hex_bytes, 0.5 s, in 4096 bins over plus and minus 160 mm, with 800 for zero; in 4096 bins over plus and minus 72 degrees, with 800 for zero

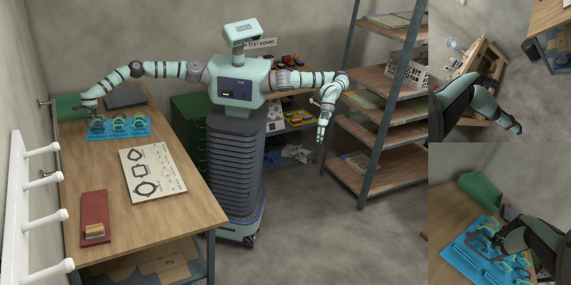R -647 987 1771, -2 99 11, -17 -12 98, 0, tips 13 33 104, 19 42 105, 4 44 105. L 496 902 1455, 0 100 0, 28 0 96, 81, tips 13 10 103, 18 -89 104, 3 -89 105. Base. Camera 1126, 1 54 84, 100 -1 0

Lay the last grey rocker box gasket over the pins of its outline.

7D57BB7E780C80581DFFF800800800800800800800800800800800800800800800000800800800800800800800800800800800800
